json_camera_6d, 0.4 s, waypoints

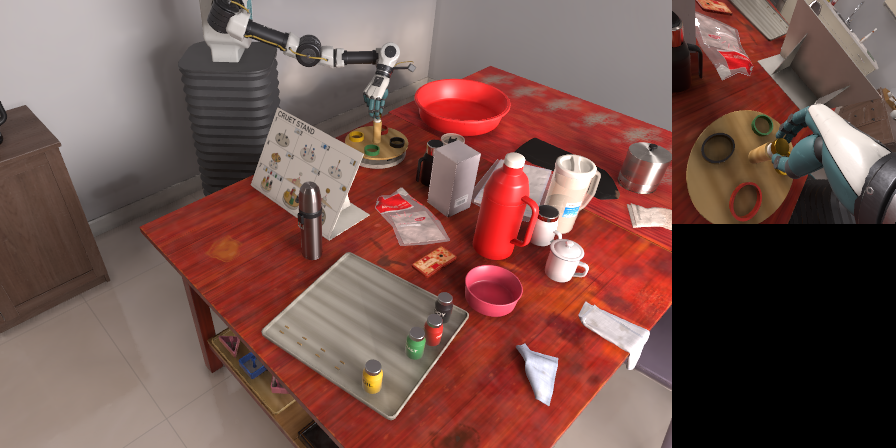R 159 -421 1992, 0 77 64, -51 55 -66, 23, tips 15 27 124, 24 64 125, 7 65 125, -10 43 56, -22 42 51. Base. Camera 1124, 0 -77 -64
{"arm": {"position": [0.159, -0.421, 1.992], "rotation": [0.861, 0.322, -0.393, -0.508, 0.548, -0.665], "gripper": 0.023, "thumb": [0.015, 0.027, 0.124], "index": [0.024, 0.064, 0.125], "middle": [0.007, 0.065, 0.125], "ring": [-0.010, 0.043, 0.056], "little": [-0.022, 0.042, 0.051]}, "base": [0.000, 0.000, 0.000]}

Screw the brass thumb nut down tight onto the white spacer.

{"arm": {"position": [0.160, -0.421, 1.992], "rotation": [0.953, 0.193, -0.234, -0.303, 0.607, -0.735], "gripper": 0.031, "thumb": [0.015, 0.022, 0.124], "index": [0.024, 0.069, 0.125], "middle": [0.007, 0.070, 0.125], "ring": [-0.010, 0.043, 0.056], "little": [-0.021, 0.041, 0.052]}, "base": [0.000, 0.000, 0.000]}
